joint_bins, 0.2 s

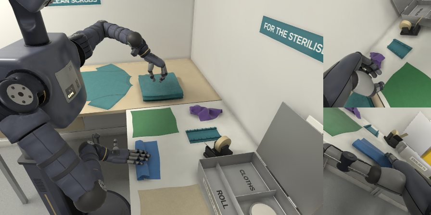R joints 37 16 -121 108 -31 -93 111, 290 24 813, 33 11 -94, 92 18 35, 96, tips 123 11 37, 27 144 96, 5 156 99, -18 146 95, -40 124 83. L joints 103 91 -102 140 62 -67 53, 405 316 1123, 0 0 -100, -100 3 0, 17, tips 15 -31 124, 21 -62 125, 4 -63 125, -13 -63 121, -27 -65 109. Torso joints 812. Base. Camera 496 -663 1611, -6 83 -56, 100 6 -1

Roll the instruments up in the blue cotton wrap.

126 126 122 119 115 127 137 255 128 128 128 128 128 128 128 128 128 128 128 128 128 128 128 128 128 128 128 128 128 128 44 128 128 128 128 128 128 128 128 128 128 128 128 128 128 128 128 128 128 128
